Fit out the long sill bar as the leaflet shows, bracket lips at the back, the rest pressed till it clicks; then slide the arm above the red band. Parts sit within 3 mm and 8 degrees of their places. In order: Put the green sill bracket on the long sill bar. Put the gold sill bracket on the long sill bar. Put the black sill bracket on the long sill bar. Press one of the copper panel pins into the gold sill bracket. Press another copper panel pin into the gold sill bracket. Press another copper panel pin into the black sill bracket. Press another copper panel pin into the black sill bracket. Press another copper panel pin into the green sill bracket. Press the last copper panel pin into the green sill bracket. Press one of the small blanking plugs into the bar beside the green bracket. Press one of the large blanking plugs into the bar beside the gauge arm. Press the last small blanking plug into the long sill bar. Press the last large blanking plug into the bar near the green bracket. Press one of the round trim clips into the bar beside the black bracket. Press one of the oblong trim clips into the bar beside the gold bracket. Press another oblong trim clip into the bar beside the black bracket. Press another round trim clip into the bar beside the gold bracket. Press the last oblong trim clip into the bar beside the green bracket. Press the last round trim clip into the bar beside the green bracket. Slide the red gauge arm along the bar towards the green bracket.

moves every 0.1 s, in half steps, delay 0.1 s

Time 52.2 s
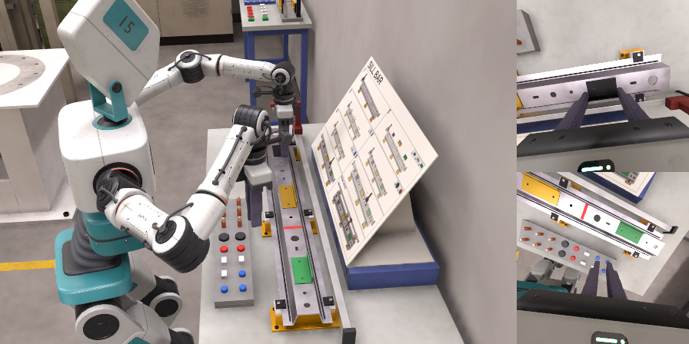C534 R499701492500600500534500406016e467666432 L521729621500600500494500600070e448662641

hold
L500502500
L500492500
L500478500
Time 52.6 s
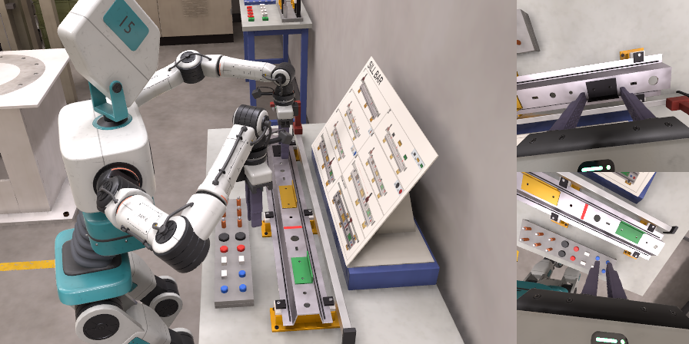C534 R499701492500600500534500406016e467666432 L521730621500600500494500600083e448662641

L500468500500508500500
L499464501500522500500
L496466501500538500500
L493470504500552500500
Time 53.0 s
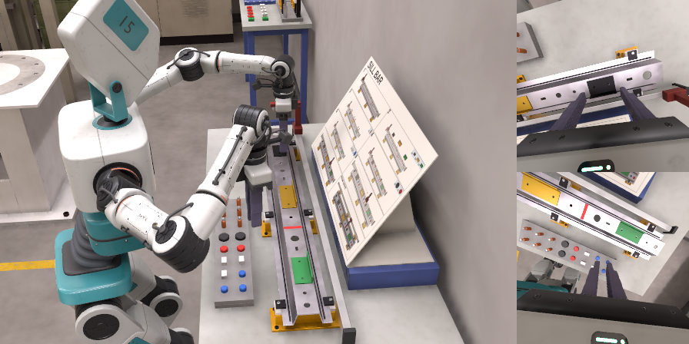C534 R499701492500600500534500406016e467666432 L521723622500600500506500600083e448660640

L490476507500562500500e493486507
L487478506500564500500
L485478508500564500500
L484478509500564500500
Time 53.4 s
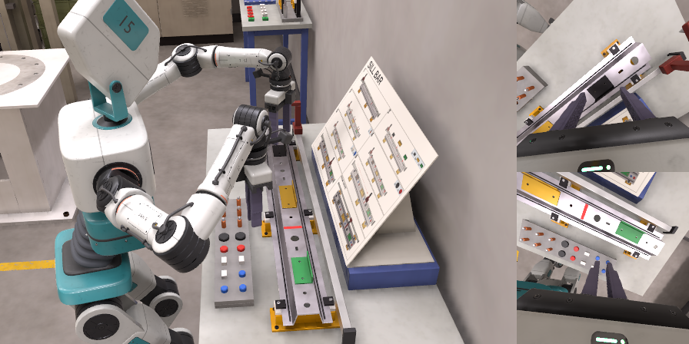C534 R499701492500600500534500406016e467665432 L518717623501600500551500586083e446657642

L484480509501566501500
L484480509501566501500
L484480509500564500500
L484478509500564500500
